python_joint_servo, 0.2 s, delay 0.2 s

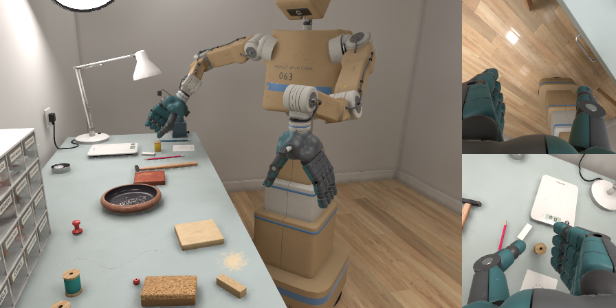R joints -25 77 128 27 -69 160, 380 -565 870, 45 -42 -79, -52 -84 16, 56, tips 0 -42 180, 43 39 184, 14 39 184, -14 39 184, -43 39 184. L joints 54 14 55 17 -111 98, 645 241 863, -9 0 -100, 0 -100 0, 156, tips 0 97 180, 43 -93 183, 14 -93 183, -14 -93 183, -43 -93 183. Torso joints 499. Camera 1588 602 1277, -81 -51 -30, -54 84 1
right.servo_j([-0.431, 1.345, 2.227, 0.475, -1.212, 2.797])
right.gripper.move(0.056)
right.move_thumb(0.000, -0.042, 0.180)
right.move_index(0.043, 0.039, 0.184)
right.move_middle(0.014, 0.039, 0.184)
right.move_ring(-0.014, 0.039, 0.184)
right.move_little(-0.043, 0.039, 0.184)
left.servo_j([0.943, 0.250, 0.968, 0.292, -1.946, 1.705])
left.gripper.move(0.156)
left.move_thumb(0.000, 0.097, 0.180)
left.move_index(0.043, -0.093, 0.183)
left.move_middle(0.014, -0.093, 0.183)
left.move_ring(-0.014, -0.093, 0.183)
left.move_little(-0.043, -0.093, 0.183)
torso.move(0.499)

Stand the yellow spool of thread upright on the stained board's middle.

right.servo_j([-0.448, 1.296, 2.231, 0.455, -1.235, 2.790])
left.servo_j([0.944, 0.250, 0.967, 0.291, -1.945, 1.704])
